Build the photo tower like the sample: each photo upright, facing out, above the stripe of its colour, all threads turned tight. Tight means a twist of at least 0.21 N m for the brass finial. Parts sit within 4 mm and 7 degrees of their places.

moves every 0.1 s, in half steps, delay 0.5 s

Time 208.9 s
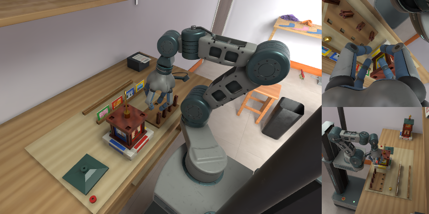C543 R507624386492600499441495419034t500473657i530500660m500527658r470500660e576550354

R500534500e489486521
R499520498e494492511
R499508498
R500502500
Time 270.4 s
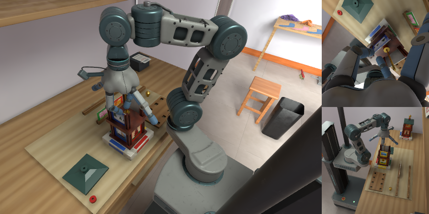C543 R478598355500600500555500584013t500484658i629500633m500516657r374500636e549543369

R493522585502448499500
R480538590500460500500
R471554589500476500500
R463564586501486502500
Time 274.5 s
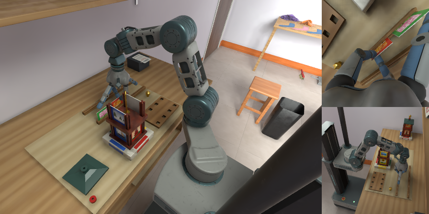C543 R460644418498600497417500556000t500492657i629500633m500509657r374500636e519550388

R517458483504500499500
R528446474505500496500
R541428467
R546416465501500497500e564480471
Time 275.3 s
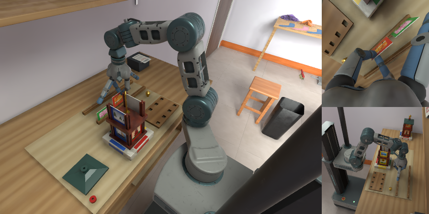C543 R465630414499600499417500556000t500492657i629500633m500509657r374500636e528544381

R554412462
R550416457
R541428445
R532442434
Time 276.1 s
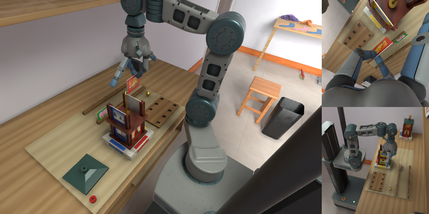C543 R487591396499600500417499556000t500492657i629500633m500509657r374500636e553541369

R495502427
R494504440
R495506459
R496506474
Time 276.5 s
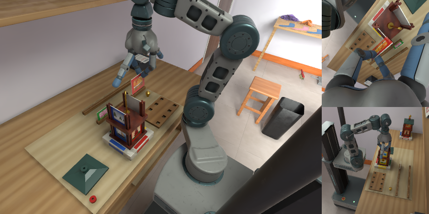C543 R491584378500600501417499556000t500492657i629500633m500509657r374500636e559542368

R497508488
R499512496
hold
R500504500
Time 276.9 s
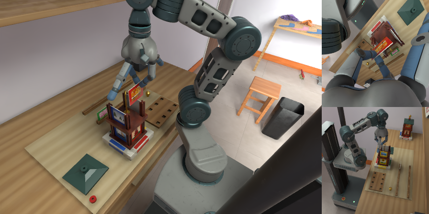C543 R490585367500600501417500556000t500492657i629500633m500509657r374500636e558543370

hold
hold
hold
R499500498
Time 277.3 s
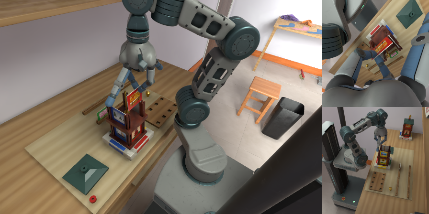C543 R489587364500600500417500556000t500492657i629500633m500509657r374500636e558544370

R500502496500498500500
R500504496
hold
R500502500
R500504500
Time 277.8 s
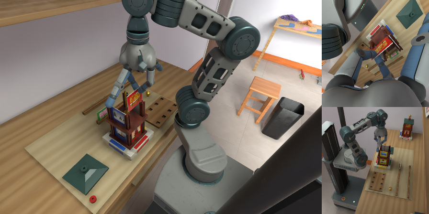C543 R489587364500600500417500556000t500492657i629500633m500509657r374500636e558544371

R497506499
R497506497
R496506495
R499506496
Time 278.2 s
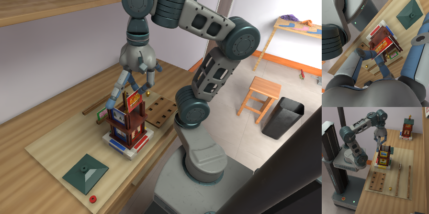C543 R489588364500600500416500555000t500492657i629500633m500509657r374500636e558544371

R500508500
R503508501
R503506501
R501504502
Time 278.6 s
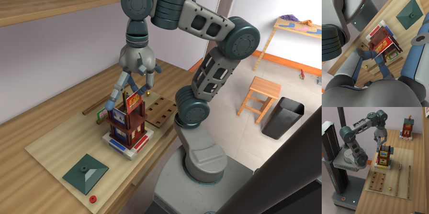C543 R489589363500600500416500555000t500492657i629500633m500509657r374500636e558544371

hold
hold
hold
R500520500
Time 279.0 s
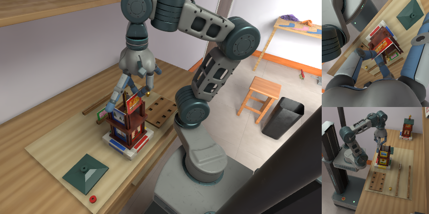C543 R489591363500600500416500555000t500492657i629500633m500509657r374500636e558544371

R500544500e509498507
R501556502e511498506
R501554502e508498503
R500544500
R500532500
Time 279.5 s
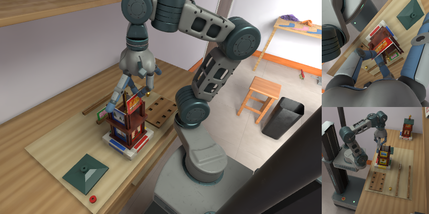C543 R489593363500600500416500555000t500492657i629500633m500509657r374500636e559544371

R501518502
R501510504
R501508504
R503506503
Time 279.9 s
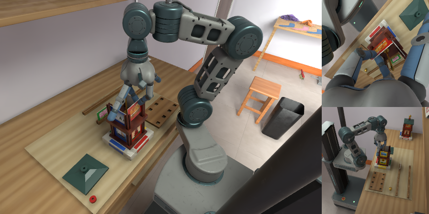C543 R489603363500600500416500555000t500492657i629500633m500509657r374500636e560543372

hold
hold
hold
Rt500493500m500505501
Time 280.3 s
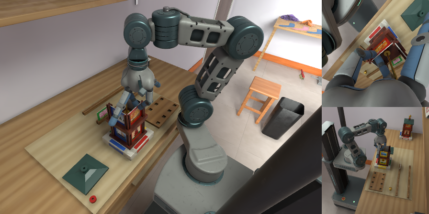C543 R489607364500600500416500555000t500492657i629500633m500509657r374500636e561543372

Rt500493499m500505500
Rt500493499
Rt500493501m500505500
Rt500497502
Rt500500502m500502501
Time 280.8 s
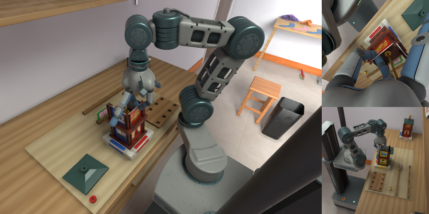C543 R489607364500600500416500555000t500491657i629500633m500509657r374500636e561543372

hold
hold
hold
hold
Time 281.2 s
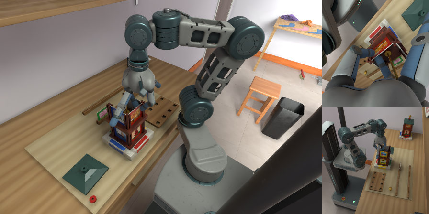C543 R489607364500600500416500555012t500483656i629500633m500514657r374500636e561543372

R500484500
R498470501
R499468503
R497474508
R490474523
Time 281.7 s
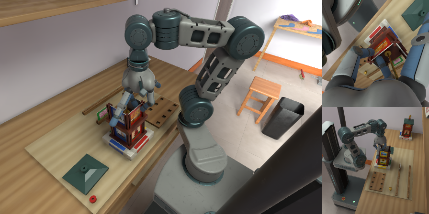C543 R489607364500600500416500555013t500484658i629500633m500516658r374500636e561543372

R481470540
R471472557
R459480570
R447496573
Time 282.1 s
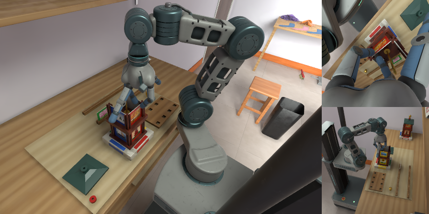C543 R489602365500600500416500555013t500484658i629500633m500516658r374500636e561543371

R440512571
R438532565
R436548560
R434562550
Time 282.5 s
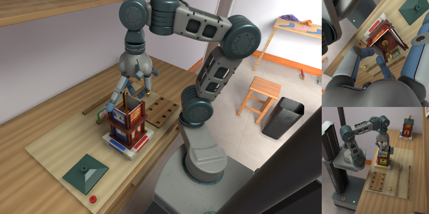C543 R485596374500600500416500555013t500484658i629500633m500516658r374500636e554541369

R434574539
R435582530
R439586524
R443588518
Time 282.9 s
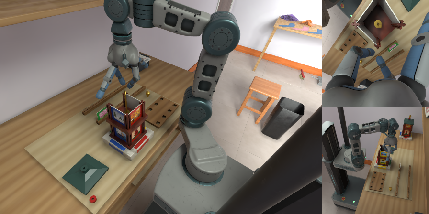C543 R472600388501600499416501555013t500484658i629500633m500516658r374500636e540541371

R449586512501502502500
R459578505500502504500
R468570502498502505500
R482560498
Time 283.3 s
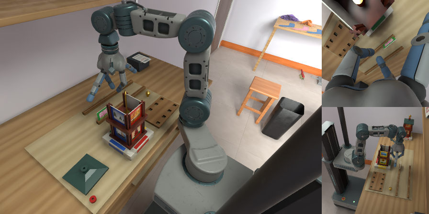C543 R457618397501600499416501555013t500484658i629500633m500516658r374500636e525543376

R491550499499502503500
R497538499499500503500
R500528500499500503500
hold
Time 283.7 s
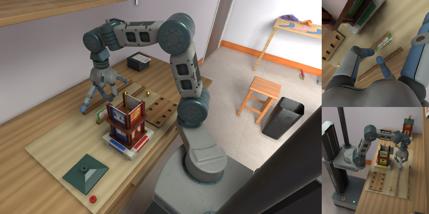C543 R449633399500600499417501556013t500484658i629500633m500516658r374500636e514547379

R499504498
hold
hold
hold
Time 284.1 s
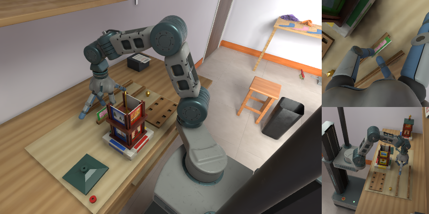C543 R447643399498600497417500556013t500484658i629500633m500516658r374500636e511549380

Rt500508499m500495500
hold
Rm500494499
Rm500495498
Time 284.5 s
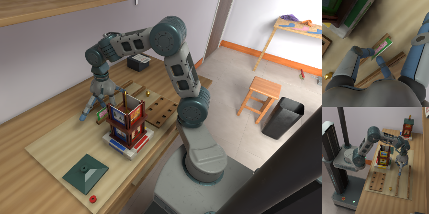C543 R447644399498600497417500556012t500484658i629500633m500516658r374500636e511549380

hold
Rt500501499m500494498
Rt500502498m500492497
Rt500503498
Rt500504498m500491496
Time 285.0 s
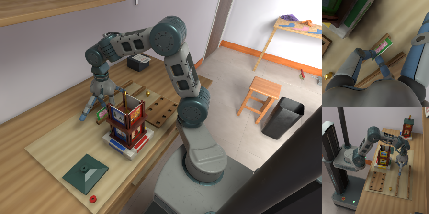C543 R447644399498600497417500556000t500491657i629500633m500511657r374500636e511549380

Rt500505498
Rt500506497m500491495
hold
hold
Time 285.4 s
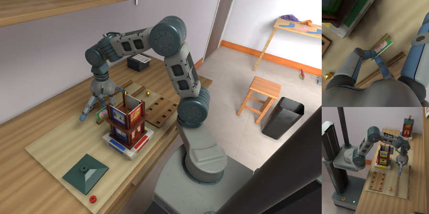C543 R447644399498600497417500556000t500491657i629500633m500508657r374500636e511549380

R500480500
R500460500500494500500
R498446501500470500500
R496440500504440499500
R492436501506418498500
R489436500506406498500
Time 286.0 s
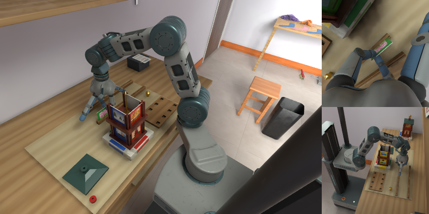C543 R447644399498600497417500556000t500491657i629500633m500508657r374500636e511549380

R488434498502402499500
R490432497502400499500
R492432497502400499500
R494430491500406500500
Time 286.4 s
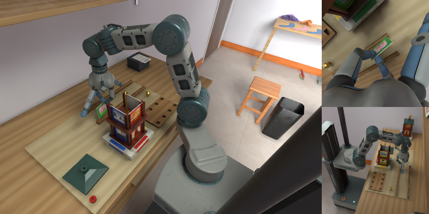C543 R447632399499600499404499530000t500491657i629500633m500508657r374500636e514547378

R500418485499434498500
R506406478502458499500
R513408469500458500500
R520420464500446500500
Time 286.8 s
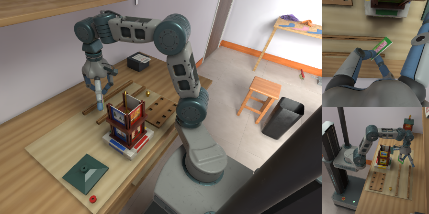C543 R444616399499600500413500451000t500491657i629500633m500508657r374500636e514547377

R523436461499426498500
R527448459501412497500
R530460456500406500500
R535468452500404500500
